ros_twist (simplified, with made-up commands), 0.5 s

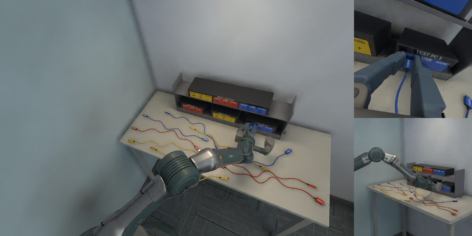R 807 -416 72, 94 -10 -34, -10 -99 1, 19. Base. Camera 128 -376 945, 54 34 -77, 38 -91 -13

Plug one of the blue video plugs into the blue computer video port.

twist: {linear: {x: -0.019, y: -0.004, z: -0.001}, angular: {x: 0.00, y: 0.03, z: 0.00}}
gripper: {position: 0.000}
cmd_vel: {linear: {x: 0.001, y: 0.000}, angular: {z: 0.004}}
